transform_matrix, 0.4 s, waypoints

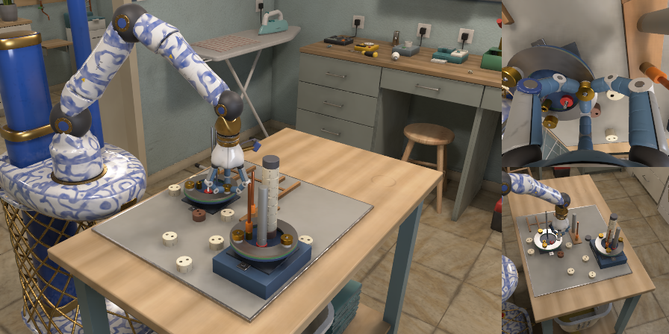R 487 172 889, -6 4 -100, 63 -77 -7, 19, tips 0 -18 132, 16 8 132, -15 9 132. Base. Camera 1227 -718 1538, -53 72 -45, 80 60 1
matrix: 0.772 0.633 -0.062 0.487 0.635 -0.771 0.038 0.172 -0.024 -0.069 -0.997 0.889; gripper: 0.019; thumb: 0.000 -0.018 0.132; index: 0.016 0.008 0.132; middle: -0.015 0.009 0.132
base: 0.000 0.000 0.000

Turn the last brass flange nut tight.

matrix: 0.958 0.283 -0.039 0.487 0.285 -0.956 0.065 0.172 -0.019 -0.073 -0.997 0.890; gripper: 0.004; thumb: 0.000 -0.002 0.121; index: -0.006 -0.003 0.114; middle: 0.006 -0.003 0.113
